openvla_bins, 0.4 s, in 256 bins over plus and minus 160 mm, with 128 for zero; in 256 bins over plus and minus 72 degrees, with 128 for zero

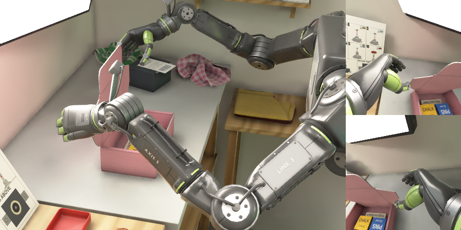R -127 -169 1656, -32 90 -30, -92 -22 33, 63, tips 15 7 124, 21 86 125, 4 85 125, -12 86 122, -28 89 109. L -211 16 1312, -4 19 98, 100 1 3, 44, tips 15 -18 124, 21 -76 125, 4 -76 125, -12 -77 122, -27 -79 109. Base. Camera 856, 3 -87 -48

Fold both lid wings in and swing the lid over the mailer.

128 134 122 128 128 128 137 128 133 128 128 123 128 128 123 128 128 124 128 128 125 128 135 124 151 128 128 128 94 128 125 128 128 131 128 128 131 128 128 132 128 128 132 128 128 128 128
